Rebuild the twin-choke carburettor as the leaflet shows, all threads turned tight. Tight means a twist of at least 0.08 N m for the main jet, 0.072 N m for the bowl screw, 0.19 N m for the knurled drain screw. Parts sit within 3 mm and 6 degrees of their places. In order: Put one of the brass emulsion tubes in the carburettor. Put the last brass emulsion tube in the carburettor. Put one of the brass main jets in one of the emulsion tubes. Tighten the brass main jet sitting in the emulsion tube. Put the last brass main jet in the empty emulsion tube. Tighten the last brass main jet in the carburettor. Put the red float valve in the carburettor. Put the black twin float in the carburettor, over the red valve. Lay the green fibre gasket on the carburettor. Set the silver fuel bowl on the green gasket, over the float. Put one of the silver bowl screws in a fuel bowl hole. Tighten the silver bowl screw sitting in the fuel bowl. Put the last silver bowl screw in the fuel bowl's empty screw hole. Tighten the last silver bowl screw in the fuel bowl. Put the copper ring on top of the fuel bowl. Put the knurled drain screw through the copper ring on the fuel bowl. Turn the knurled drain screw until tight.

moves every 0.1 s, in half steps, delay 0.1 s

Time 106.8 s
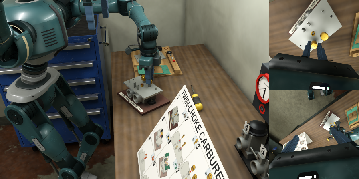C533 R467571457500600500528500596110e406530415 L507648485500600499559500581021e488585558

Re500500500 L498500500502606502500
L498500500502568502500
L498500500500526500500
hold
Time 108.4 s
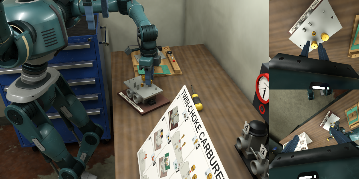C533 R467571457501600500528500596110e406530415 L507648485500600500529500596028e488583557

L500500502500386498500
L500500500500390500500
L500500500500388500500
L500500500498388498500
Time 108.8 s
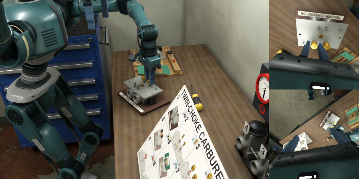C533 R467571457501600500528500596110e406530415 L507648485500600500449500586028e488583557

L500500500498386498500
L500498500500388498500
L502498500500388498500
L500500500500388498500
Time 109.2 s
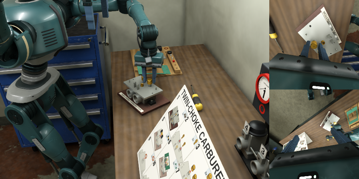C533 R467571457501600500528500596110e406530415 L507648485500600500402500521028e488582557

L500500500498388498500
L500500500498388498500
L500500500500388500500
L500500500500390500500e498490496
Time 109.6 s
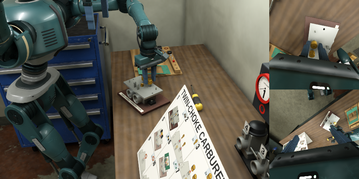C533 R467571457501600500528500596110e406530415 L507648485500600500418500442028e488581557

L500500500500388498500
L500500500500388498500
L500500500498386498500
L500500500498388498500
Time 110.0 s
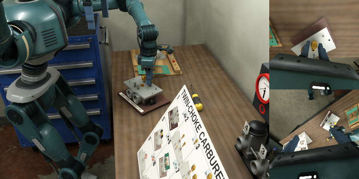C533 R467571457501600500528500596110e406530415 L507648485500600500487500401028e488579556

L500500500500388500500
L500500500500388500500e496484496
L500500498500388498500
L500498500500388498500
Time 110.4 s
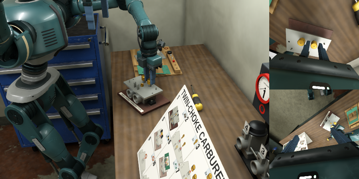C533 R467571457500600500528500596110e406530415 L507648485500600500564500423028e487577556

L500500500498388500500
L500500500498396500500
L500500500500434500500
hold
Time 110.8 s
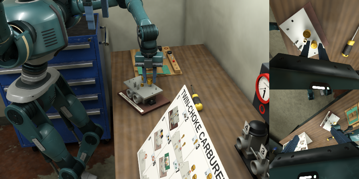C533 R467571457500600500528500596110e406530415 L507648485500600499599500489028e487575555

L500500500500496500500
L500500500500500500494
hold
hold
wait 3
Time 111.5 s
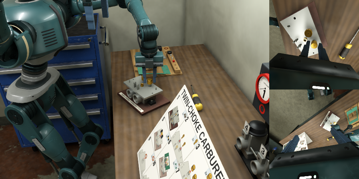C533 R467571457501600500528500596110e406530415 L507648485500600500600500494028e487574555

L500500500500500500494
L500500500500500500494
hold
L500500500500500500494
L500500500500508500500
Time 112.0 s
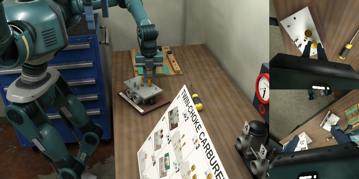C533 R467571457501600500528500596110e406530415 L507648485500600500600500494022e487574555

L500500500500546500500
L500500500500586500500
L500500500502608500500
L500500500502612500500
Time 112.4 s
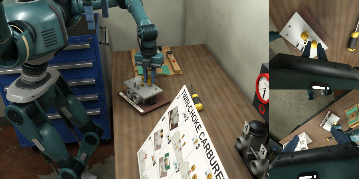C533 R467571457501600500528500596110e406530415 L507648485500600500588500453022e487575556

L500500500500612502500
L502500500500612502500
L502500500502612502500
L502500500502610502500
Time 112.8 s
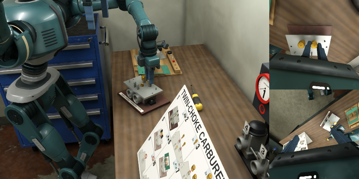C533 R467571457501600500528500596110e406530415 L507648485500600500525500403022e487578556

L502500500500612500500
L502500500500612500500
L502500498500612502500
L500500498500612502500
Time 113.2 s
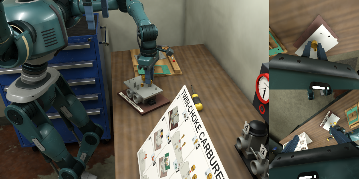C533 R467571457501600500528500596110e406530415 L507648485500600500446500416022e488580557

L500500498500612500500
L500500498500610500500e500500502
L500500498500612502500
L500500498500614502500
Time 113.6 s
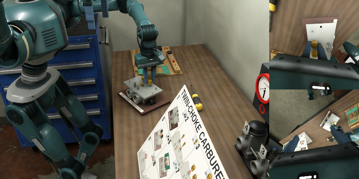C533 R467571457501600500528500596110e406530415 L507648485500600500402500483022e488581557

L500500498500612502500
L500500498500612502500
L498500498500612502500
L498500498500612502500
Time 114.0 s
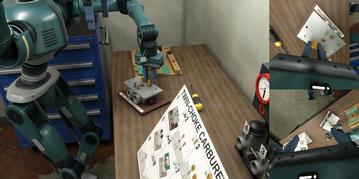C533 R467571457501600500528500596110e406530415 L507648485500600500420500561022e488582557

L498500498502612502500
L498500498502612502500
L498500500502612504500
L498500500500612504500
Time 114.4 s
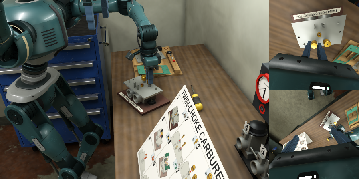C533 R467571457500600500528500596110e406530415 L507648485500600500490500600022e488584557

L500500500500614502500
L498500500500614500500e500494500
L498500500502612500500
L500500500502606500500
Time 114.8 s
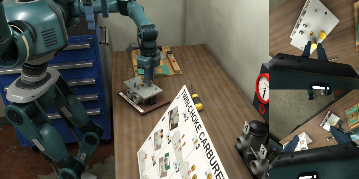C533 R467571457501600500528500596110e406530415 L507648485500600499567501574022e488584558

L500500498502566500500
L500500498500528500500
hold
hold
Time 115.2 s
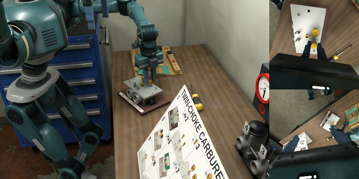C533 R467571457500600500528500596110e406530415 L507648485500600500591500542022e488584558

L500500500500500500510
L500500500500500502507
hold
hold
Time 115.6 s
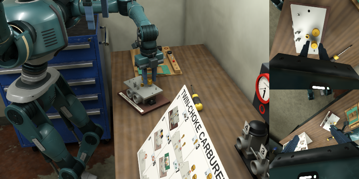C533 R467571457501600500528500596110e406530415 L507648485500600500591500542029e488585557

hold
hold
L500472500
L502446506500496500500
L512444527500484498500
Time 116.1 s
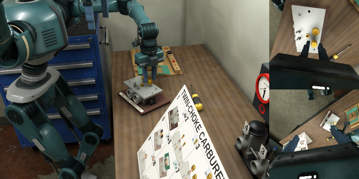C533 R467571457500600500528500596110e406530415 L507644485500600500591500542029e488584558

L525462552500470500500
L534486566500464500500
L538504571500462500497
L541516579500462500500
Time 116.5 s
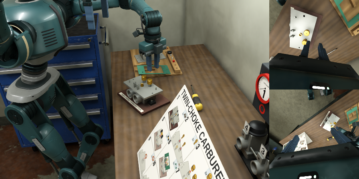C533 R467571457501600500528500596110e406530415 L513638496500600500580500561029e489579566

L544520587500464500500
L546522595500468500500
L548522597500470500500
L548522595500470500500
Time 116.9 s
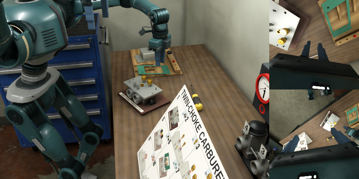C533 R467571457501600500528500596110e406530415 L523642515500600500561500579026e489581580

L548522595500468500500
L548522597502466500500
L550522599502464500500
L548522595500464500500e488504537
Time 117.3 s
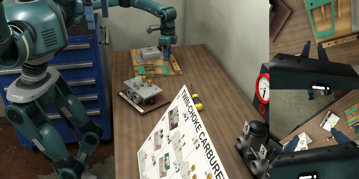C533 R467571457501600500528500596110e406530415 L533647535500600500540500591026e486584592

L548522595500464500500
L544524587500466498500
L536530570500472500500
L523534546500482500500
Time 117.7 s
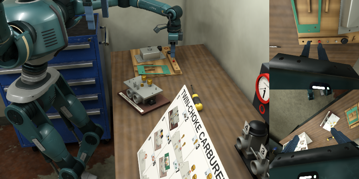C533 R467571457501600500528500596110e406531415 L543652554500600500516500599026e484586599

L511534519
L502522504
hold
hold
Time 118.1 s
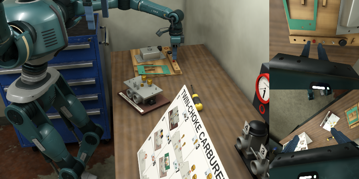C533 R467571457501600500528500596110e406531415 L545658558500600499510501599026e484589600

hold
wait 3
L498512500
L496524498
L498528498502498500500
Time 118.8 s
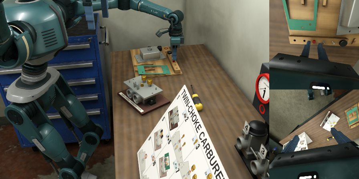C533 R467571457501600500528500596110e406531415 L545659558500600499511501599026e484590600

L500522500
L500512500500500500500
hold
hold
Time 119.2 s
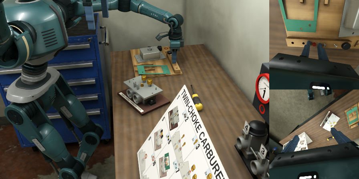C533 R467571457501600500528500596110e406531415 L545663558500600500510500600026e484592599

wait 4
L500502500500500500495
hold
L500500500500500500495
hold
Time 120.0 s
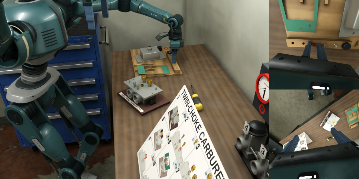C533 R467571457501600500528500596110e406531415 L545663558500600500510500600017e484592599

L500500500500500500495
L500500500
L500500500500500500497
hold
L500500500500500500497
hold
L500500500500500500497
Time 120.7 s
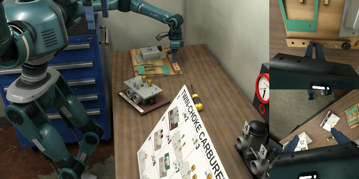C533 R467571457501600500528500596110e406531415 L545663558500600500510500600011e484592599

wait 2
L500470500
L498440496
L487420477500492500500
L471424456500486500500
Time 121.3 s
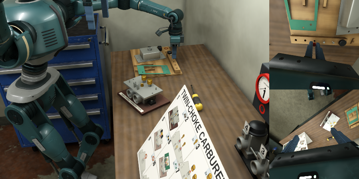C533 R467571457500600500528500596110e406531415 L545655557500600500509500600011e484589600

L458442433500478500500
L449466417500474500500
L444480406500472500500e510478471
L442482406500474500500e512478463
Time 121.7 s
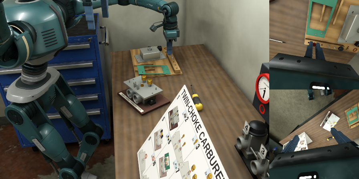C533 R467571457500600500528500596110e406531415 L535644542500600500493500600011e484583599

L442482406500476500500
L442484406500476500500
L442482404500476500500
L442482406500476500500
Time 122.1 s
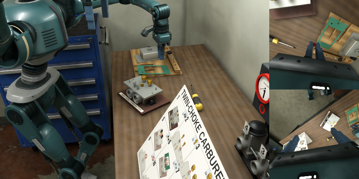C533 R467571457500600500528500596110e406531415 L522640522500600500475500597011e486580590

L442484406500478500500
L442488406500478500500
L442492406498476500500
L444498406498476498500
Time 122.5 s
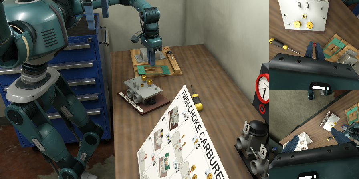C533 R467571457500600500528500596110e406531415 L509637502500600501459499591011e488577576

L451514417500480498500
L460530433500484500500
L476540464
L491538487e501514488
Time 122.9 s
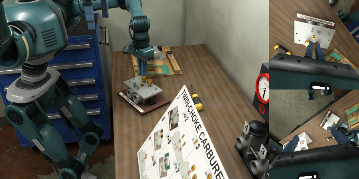C533 R467571457501600500528500596110e406531415 L499641486500600501447499585011e488578562

L500524500e500502500
Le500500502
L500502500
hold
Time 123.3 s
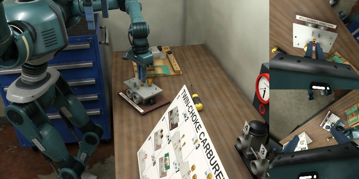C533 R467571457500600500528500596110e406530415 L499645486500600500447500585011e488580560

hold
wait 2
L500512502
L500524502
L500528502
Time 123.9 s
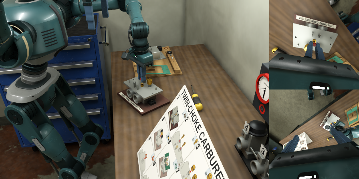C533 R467571457501600500528500596110e406530415 L499647486500600500447500585011e488581560

L502522500
L500512500
hold
hold
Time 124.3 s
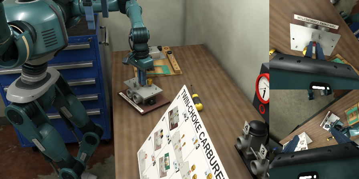C533 R467571457501600500528500596110e406530415 L499651486500600500447500585011e489583560

L500502500
hold
hold
L500502500500500500508
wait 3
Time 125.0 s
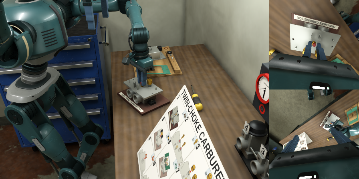C533 R467571457501600500528500596110e406530415 L499651486500600500447500585019e489583560

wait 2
L500470500
L501444508500496500500
L507438541500488500500
L515454577500480500500
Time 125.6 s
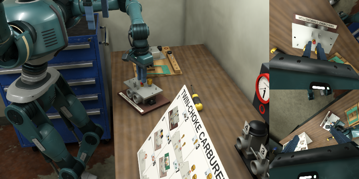C533 R467571457500600500528500596110e406530415 L499645487500600500446500584019e488580561

L520476599500476500500
L521496608500474500500
L519506609500474500500
L519508609500474502540
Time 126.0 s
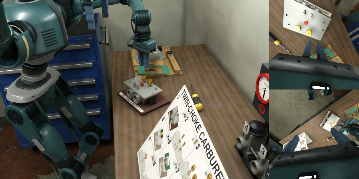C533 R467571457501600500528500596110e406530415 L503639506500600500433500574019e488577580

L521508610500474502540e474498593
L521510610502474500540
L519508607502474500540
L519510609500474500540
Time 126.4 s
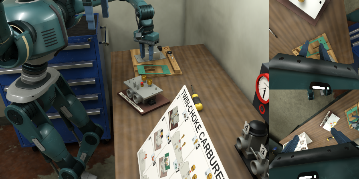C533 R467571457501600500528500596110e406530415 L507641529500600500420500560039e483577600

L521510608500476500540
L521510610502474500540
L519508607502474500536
L519510607500476500500
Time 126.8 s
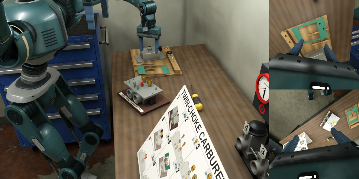C533 R467571457500600500528500596110e406530415 L512643552500600500410500543075e473580617

L519510609500476500500
L521510610500474500500e455504543
L521508610500474500500
L519508607500476500500
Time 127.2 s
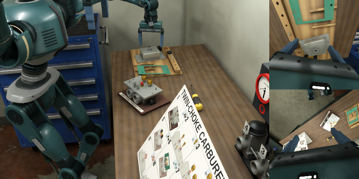C533 R467571457501600500528500596110e406530415 L517645576500600500403500526102e463582629

L519510607502476500500
L519514605502474500500
L518526593502478500500
L513538573500484500500
